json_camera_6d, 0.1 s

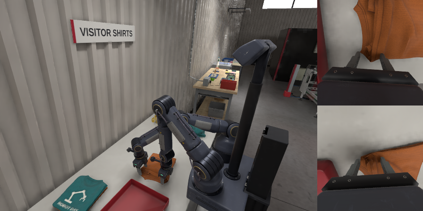R -107 434 1157, 12 86 49, 45 -49 75, 62. L 38 466 1095, -4 83 56, 45 -48 75, 60. Base. Camera 889, 4 -92 -39
{"right": {"position": [-0.107, 0.434, 1.157], "rotation": [-0.887, -0.132, 0.443, 0.448, -0.486, 0.751], "gripper": 0.062}, "left": {"position": [0.038, 0.466, 1.095], "rotation": [-0.895, -0.277, 0.351, 0.445, -0.483, 0.754], "gripper": 0.060}, "base": [0.000, 0.000, 0.000]}

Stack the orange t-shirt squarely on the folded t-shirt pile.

{"right": {"position": [-0.108, 0.440, 1.159], "rotation": [-0.887, -0.133, 0.443, 0.448, -0.485, 0.751], "gripper": 0.062}, "left": {"position": [0.037, 0.473, 1.097], "rotation": [-0.895, -0.277, 0.351, 0.445, -0.483, 0.754], "gripper": 0.060}, "base": [0.000, 0.000, 0.000]}
